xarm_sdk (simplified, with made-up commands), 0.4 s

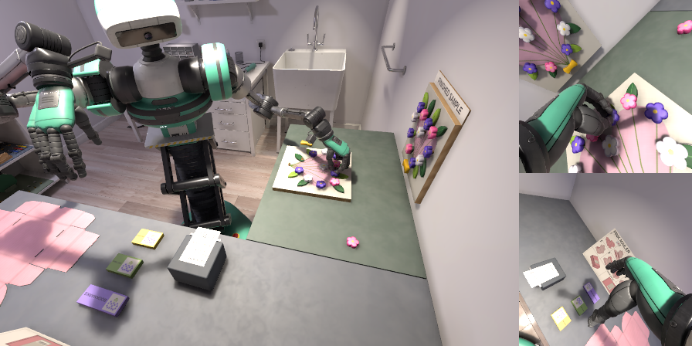R 487 -97 390, 0 0 -100, 100 0 0, 96, tips 15 -12 123, 21 106 124, 4 106 125, -13 107 122, -28 104 102. L 306 585 54, 1 -1 -100, -59 -81 0, 3, tips 15 -38 124, 23 -56 125, 6 -56 125, -10 -40 66, -22 -39 60. Base. Camera 961 198 667, -75 10 -65, 19 98 -7
right.set_servo_cartesian([486.7, -97.4, 390.5, -180.0, 0.0, 90.0])
right.set_gripper_position(850)
right.move_thumb(14.9, -12.0, 123.1)
right.move_index(21.1, 105.6, 124.2)
right.move_middle(3.9, 106.3, 125.3)
right.move_ring(-12.5, 106.7, 121.6)
right.move_little(-28.1, 104.4, 102.2)
left.set_servo_cartesian([305.5, 584.9, 53.8, 179.9, -0.5, -36.2])
left.set_gripper_position(30)
left.move_thumb(15.0, -37.8, 124.0)
left.move_index(23.4, -56.1, 124.9)
left.move_middle(6.4, -56.1, 124.7)
left.move_ring(-9.9, -40.1, 66.0)
left.move_little(-21.6, -38.9, 59.7)
base.move(0.0, 0.0, 0.0)

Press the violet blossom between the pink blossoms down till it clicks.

right.set_servo_cartesian([487.3, -96.6, 390.1, -179.9, 0.0, 90.0])
left.set_servo_cartesian([304.1, 583.7, 40.9, 179.5, -0.5, -36.2])
left.set_gripper_position(64)
left.move_thumb(15.0, -35.6, 124.9)
left.move_index(23.7, -56.8, 125.4)
left.move_middle(6.5, -56.7, 125.1)
left.move_ring(-9.9, -40.1, 66.1)
left.move_little(-21.1, -38.4, 59.8)
base.move(-0.1, -0.1, 0.0)
